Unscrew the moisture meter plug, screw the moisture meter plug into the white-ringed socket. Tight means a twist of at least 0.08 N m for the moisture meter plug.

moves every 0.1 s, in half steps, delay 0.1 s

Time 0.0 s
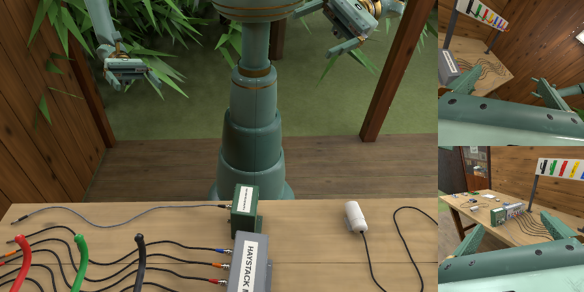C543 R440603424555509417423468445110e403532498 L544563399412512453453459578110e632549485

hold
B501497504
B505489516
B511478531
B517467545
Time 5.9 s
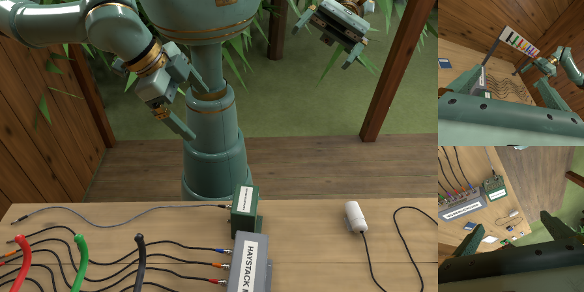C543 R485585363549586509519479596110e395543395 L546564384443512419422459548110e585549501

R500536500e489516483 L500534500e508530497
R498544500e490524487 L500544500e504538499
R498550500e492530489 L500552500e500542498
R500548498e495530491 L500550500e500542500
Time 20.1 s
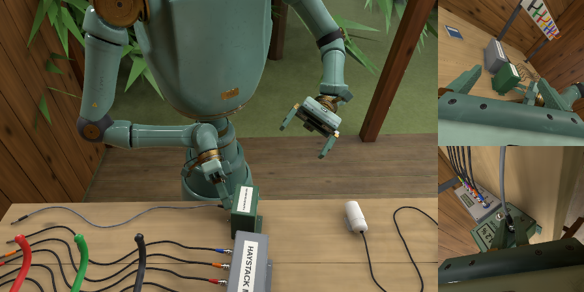C543 R498663363532546417511585551014e410618401 L546626384443512419422459548110e593608499

R498500500473500508500
R498500500488500504500
hold
hold
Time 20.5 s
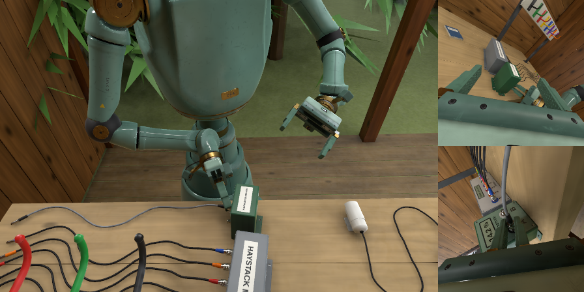C543 R498663362530531410507593535014e413621404 L546626384443512419422459548110e593608499

R500502500512500498512
R500502500528500496500
R500502500545500491500e478484477
R500502500559500487500
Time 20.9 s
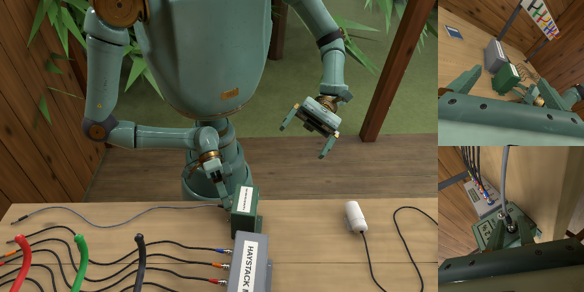C543 R498664363531543415509587548026e412620403 L546626384443512419422459548110e593608499

R500502502575500485500
R501502504586500483500e469458440
R501502506594500482500
R501500506598500481500
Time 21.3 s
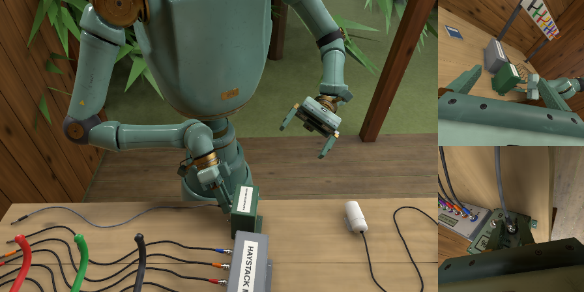C543 R498665363538578451517546587026e405613394 L546626384443512419422459548110e593608499

R503498506594500482500
R500496502590502483500
R500496500586502483500
R500494498584502481500e528500484
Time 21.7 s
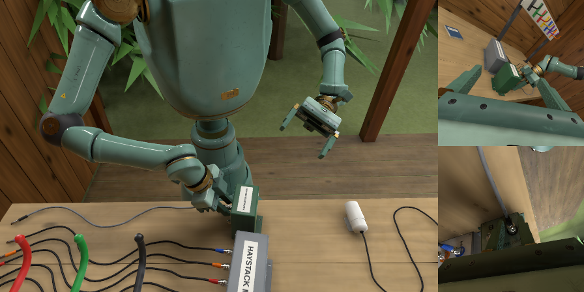C543 R498665365549587510519478596026e403602380 L546626384443512419422459548110e593608499

R502494500582502482500
R501496506576500483500
R503494504565500486500
R504494501547500489500
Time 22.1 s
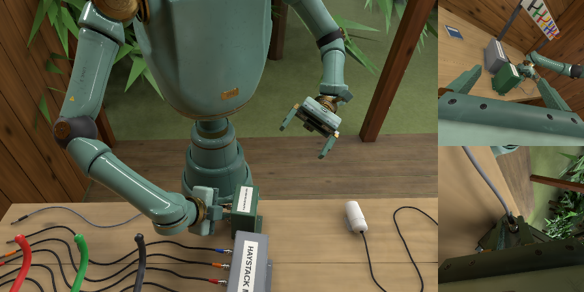C543 R498664365558561554513427568026e411603377 L546626384443512419422459548110e593608499

R502496502527502494474
R500498502500500500500
R498502500475500506500
R498506498453500511500
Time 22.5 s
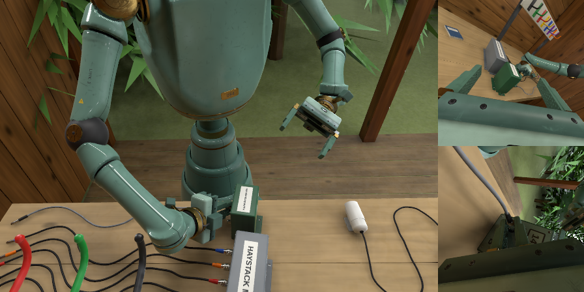C543 R498664365560552561511420558014e417605376 L546626384443512419422459548110e593608499

R496506499438500515500
R496508499426498517500
R495508497417498516500e456492517
R495506497417498516500e472508526
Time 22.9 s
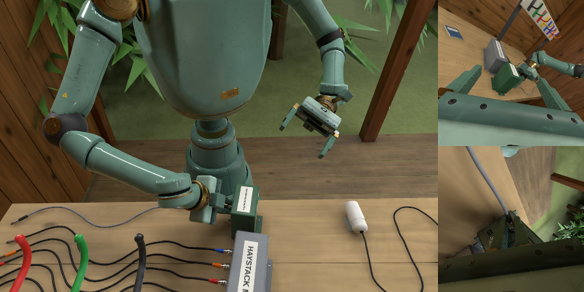C543 R498664364553581526518459589014e406601377 L546626384443512419422459548110e593608499

R495506497419496516500
R495506497416496519500
R495506497410496519500
R497504494406498520500
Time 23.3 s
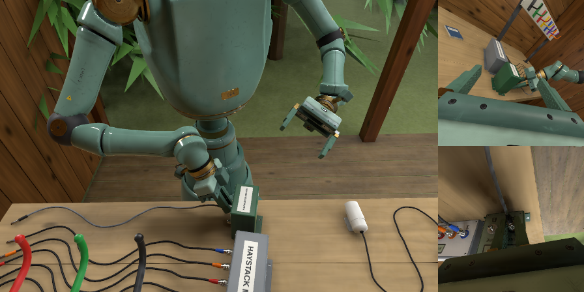C543 R498664363542586470519524595014e403606385 L546626384443512419423459548110e593608499

R497502494408498520500
R497500496418498518500
R497500496428498517500
R498500498444498514500
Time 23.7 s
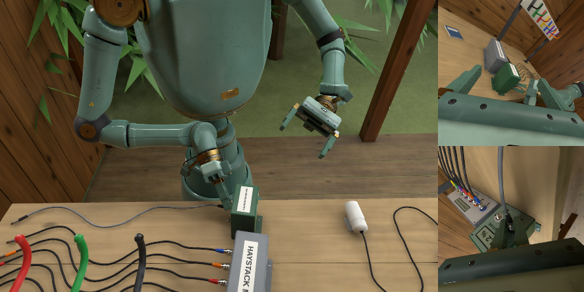C543 R498663363533553421513580559014e408617400 L546626384443512419422459548110e593608499

R498500498461500510500
hold
R498502500508500501500
R498504500532500495512e483488480
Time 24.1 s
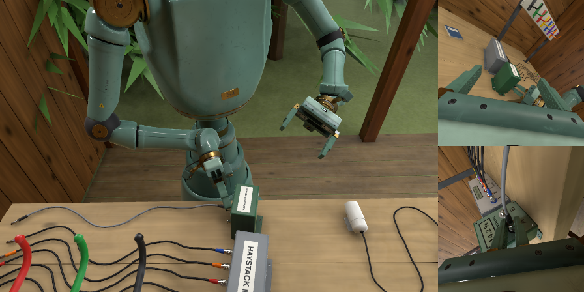C543 R498663363531535411508592539014e413621405 L546626384443512419422459548110e593608499

R498504500551500490500
R500504500569500486500
R500502502583500484500e470464448
R501502504590500483500
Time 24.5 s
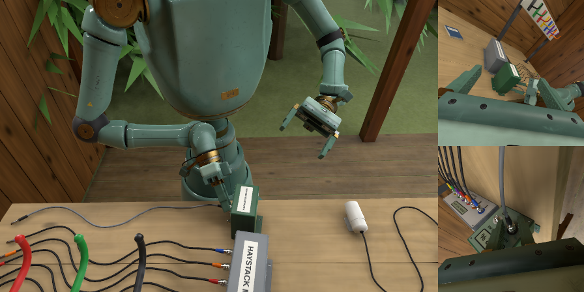C543 R498665363535566433514567573026e408617400 L546626384443512419422459548110e593608499

R503500506596500482500
R503498506596500480500
R501496506592502480500
R500494502588502483500
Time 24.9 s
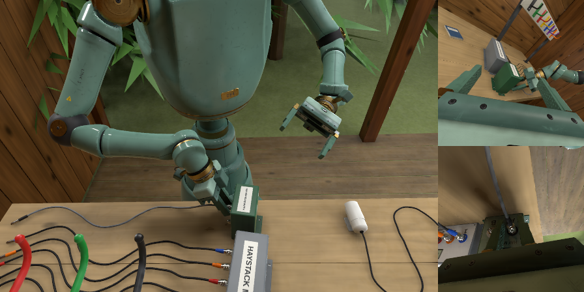C543 R498665364545588489519503598026e403606385 L546626384443512419422459548110e593608499

R500494500586502483500e522486470
R500494500586502483500
R503494504580500482500e553520492
R505494503570500484500
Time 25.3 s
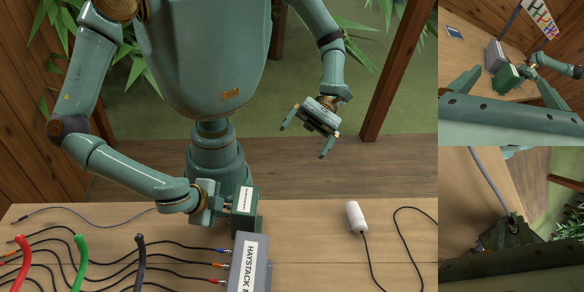C543 R498665364555572541516442580026e407602378 L546626384443512419422459548110e593608499

R503494504555500488500
R502494502537502490474
R500498502512502496500
R500502500486500504500
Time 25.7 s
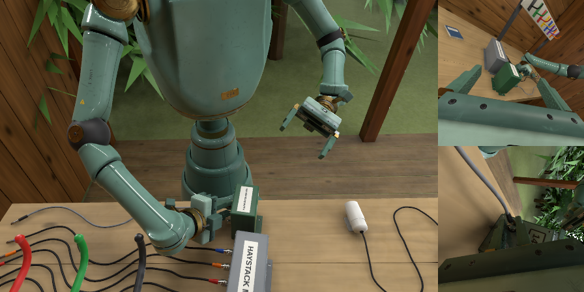C543 R498663365561548563510417554014e418606377 L546626384443512419422459548110e593608499

R498504498461500510500
R498506498444500514500
R496508499430498516500
R495508497419498516500
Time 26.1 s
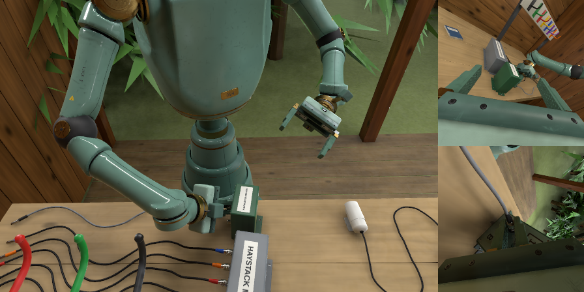C543 R498664365556571543516439578014e411604377 L546626384443512419422459548110e593608499

R495508497416498517500
R495506497416496517500e481518533
R495506497416496517500
R495504497412496519500
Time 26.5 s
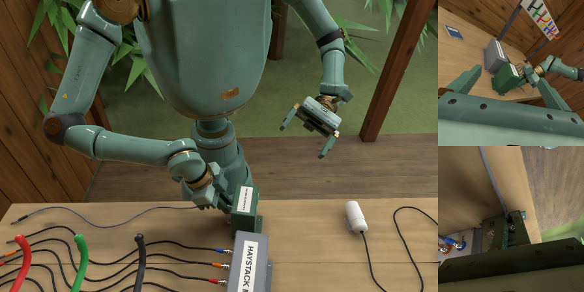C543 R498664364547588497520493598014e403603382 L546626384443512419422459548110e593608499

R497504494410498519500
R497502494410498519500
R497500496414498519500
R497500496424498517500e529530542
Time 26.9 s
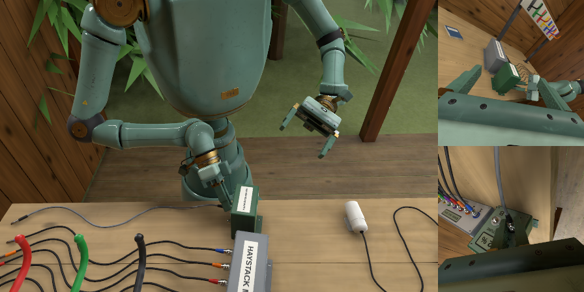C543 R498664363535566434515566574014e406615397 L546626384443512419422459548110e593608499

R498500498438498515500
R498500498453500513500
R498500500469500509500
hold
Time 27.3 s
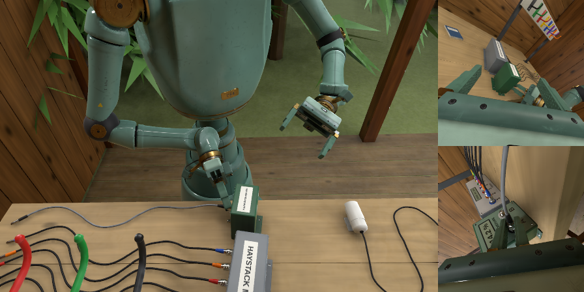C543 R498663362530534411508592538014e412621405 L546626384443512419422459548110e593608499

hold
R498502500500500502500
R498502500500500500512
R498502500508500499500
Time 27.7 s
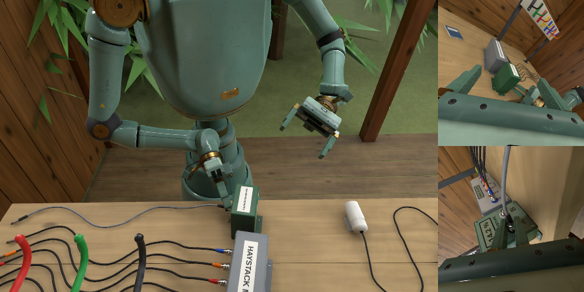C543 R498663362530531410507593535014e413621406 L546626384443512419422459548110e593608499

R498502500520500497500
R500500500535500493500
R500502502553500490500e476480471
R500502502569500488500
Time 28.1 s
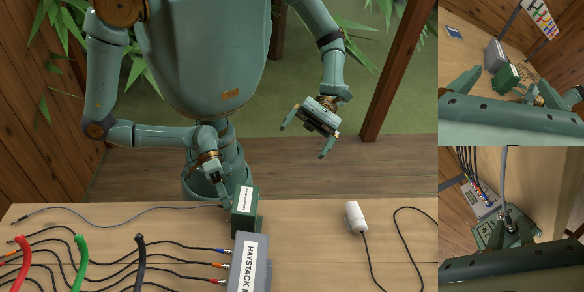C543 R497664363531548418510584553026e411620405 L546626384443512419422459548110e593608499

R500502502583500484500
R503502504590500481500e472454431
R501502506594500482500
R501500506594500482500
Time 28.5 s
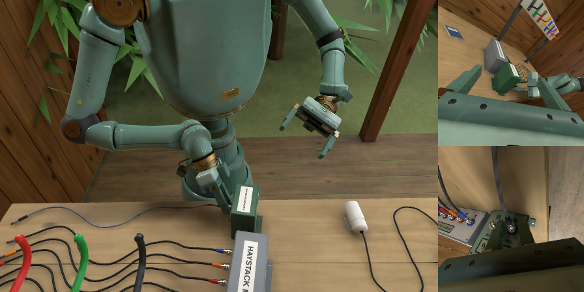C543 R498665363540582459517537591026e404613394 L546626384443512419422459548110e593608499

R501496504592500482500
R500496502590502483500
R500496500588502483500
R500496500588502481500e539504478
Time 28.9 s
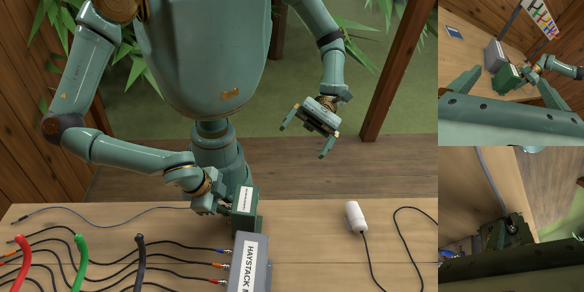C543 R498665365550584518518469593026e403602380 L546626384443512419422459548110e593608499

R502494502580502482500
R502494502570502484500
R502494502553500488500
R502496502535500493474
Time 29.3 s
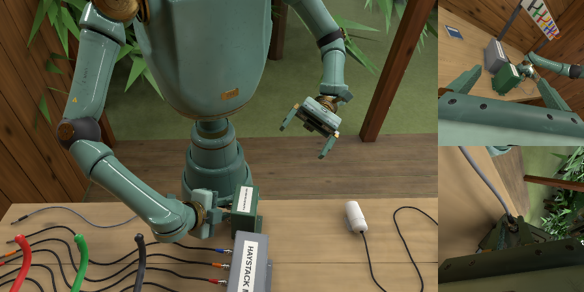C543 R498664365559559555513426566026e413604376 L546626384443512419422459548110e593608499

R502498502508500499500
R500500500482500505500
R498504498459500510500
R498506498443500512500
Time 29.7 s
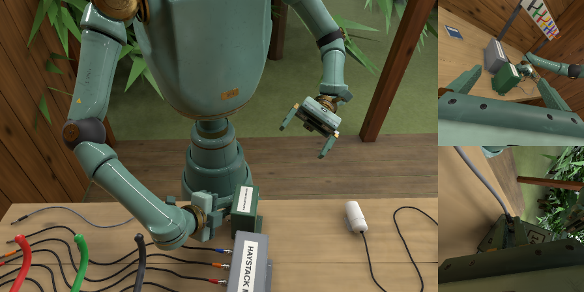C543 R498664365560553560511420559014e416605376 L546626384443512419422459548110e593608499

R495508497429500515500
R495508497420498518500
R495506497418496518500e466498519
R495506497417496516500
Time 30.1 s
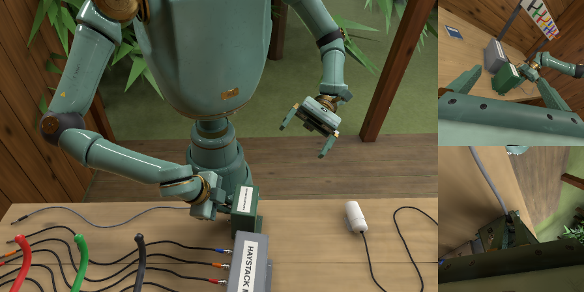C543 R498664364551585517519470593014e404600377 L546626384443512419422459548110e593608499

R495504497417496516500
R495504497412496517500
R497504494408498520500
R497502494408498520500
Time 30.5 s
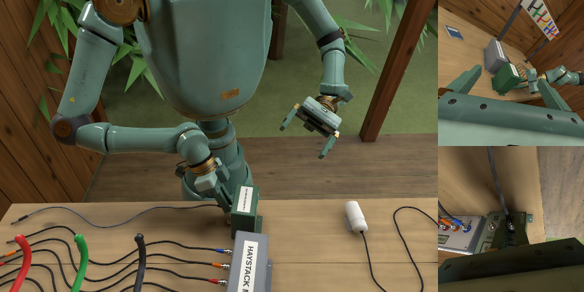C543 R498664363540582459518536591014e403608387 L546626384443512419423459548110e593608499

R497500494414498521500
R497500496424498519500
R498500498438498515500
R498500498455498511500
